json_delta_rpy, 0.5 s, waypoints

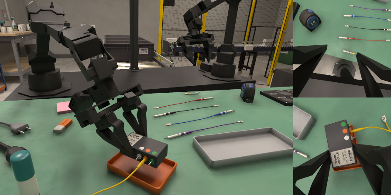R 669 -209 56, 37 36 -85, 67 -74 -2, 43. L 301 151 135, 53 4 -85, -5 -100 -8, 64. Camera 968 -283 275, -89 28 -37, 29 96 2

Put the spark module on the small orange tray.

{"right": {"position": {"x": -2.5, "y": 1.2, "z": -30.0}, "rotation": {"roll": -0.7, "pitch": -0.1, "yaw": -0.7}, "grip": 0.58}, "left": {"position": {"x": 0.2, "y": -0.7, "z": -0.2}, "rotation": {"roll": -0.2, "pitch": -0.2, "yaw": -0.2}}}
